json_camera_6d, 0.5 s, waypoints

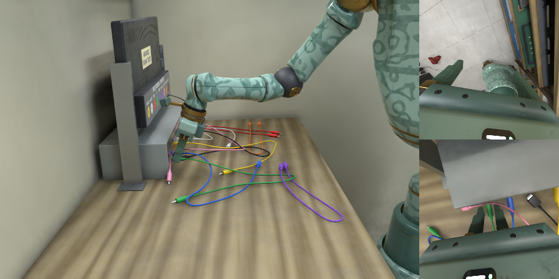R -92 47 1165, -34 89 32, 5 -32 95, 23. L 521 149 583, 5 95 31, -77 -16 62, 110. Base. Camera 1230, -5 -95 -31
{"right": {"position": [-0.092, 0.047, 1.165], "rotation": [-0.939, -0.337, -0.063, 0.050, -0.319, 0.946], "gripper": 0.023}, "left": {"position": [0.521, 0.149, 0.583], "rotation": [-0.640, 0.265, -0.721, -0.767, -0.161, 0.622], "gripper": 0.110}, "base": [0.000, 0.000, 0.000]}

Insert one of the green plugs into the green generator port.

{"right": {"position": [-0.071, 0.033, 1.158], "rotation": [-0.937, -0.336, -0.089, 0.025, -0.319, 0.947], "gripper": 0.023}, "left": {"position": [0.521, 0.149, 0.583], "rotation": [-0.640, 0.265, -0.721, -0.767, -0.161, 0.621], "gripper": 0.110}, "base": [0.000, 0.000, 0.000]}
